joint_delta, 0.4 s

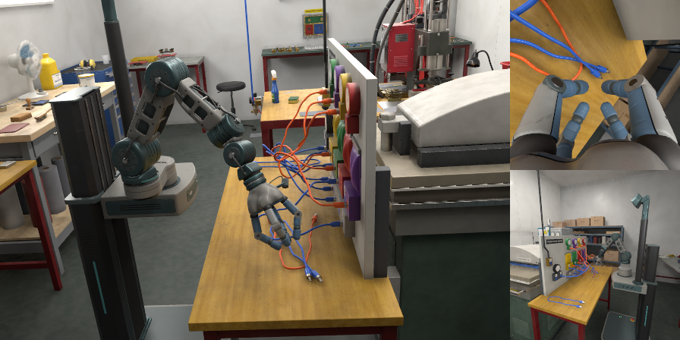R joints 88 -74 24 120 15 4 67, 497 -364 896, 44 -37 -82, -3 -92 40, 36, tips 0 -27 158, 28 0 157, 0 27 157, -27 0 157. Torso joints 581. Base. Camera 522 -1462 1522, -8 93 -36, 100 6 -7

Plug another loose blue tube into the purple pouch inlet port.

R485514526480513499520501t500500500i500500500m500501500r500500500 B500500500
